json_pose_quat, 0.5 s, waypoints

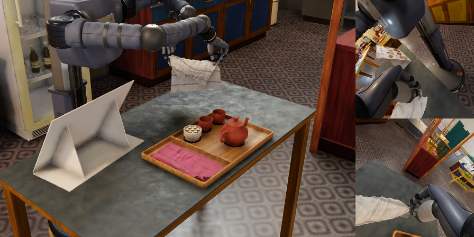R 499 261 1029, 0 0 -100, 45 90 0, 0, tips 16 41 123, 26 50 126, 6 53 123, -10 43 56, -22 42 51. L 269 261 1013, 0 0 -100, 45 89 0, 0, tips 14 -40 124, 24 -50 126, 8 -48 126, -10 -43 56, -22 -42 51. Base. Camera 1073 -1495 1710, -35 81 -46, 92 40 0
{"right": {"position": [0.499, 0.261, 1.029], "rotation": [0.001, 0.229, 0.973, 0.001], "gripper": 0.000, "thumb": [0.016, 0.041, 0.123], "index": [0.026, 0.050, 0.126], "middle": [0.006, 0.053, 0.123], "ring": [-0.010, 0.043, 0.056], "little": [-0.022, 0.042, 0.051]}, "left": {"position": [0.269, 0.261, 1.013], "rotation": [0.001, 0.230, 0.973, -0.001], "gripper": 0.000, "thumb": [0.014, -0.040, 0.124], "index": [0.024, -0.050, 0.126], "middle": [0.008, -0.048, 0.126], "ring": [-0.010, -0.043, 0.056], "little": [-0.022, -0.042, 0.051]}, "base": [0.000, 0.000, 0.000]}

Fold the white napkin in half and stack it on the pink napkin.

{"right": {"position": [0.485, 0.256, 0.984], "rotation": [0.001, 0.205, 0.979, -0.003], "thumb": [0.017, 0.055, 0.118], "index": [0.020, 0.039, 0.122], "middle": [0.006, 0.049, 0.122], "ring": [-0.011, 0.042, 0.056], "little": [-0.021, 0.041, 0.051]}, "left": {"position": [0.258, 0.245, 0.952], "rotation": [-0.004, 0.206, 0.978, -0.024], "thumb": [0.017, -0.062, 0.115], "index": [0.020, -0.038, 0.121], "middle": [0.005, -0.038, 0.120], "little": [-0.021, -0.042, 0.051]}}
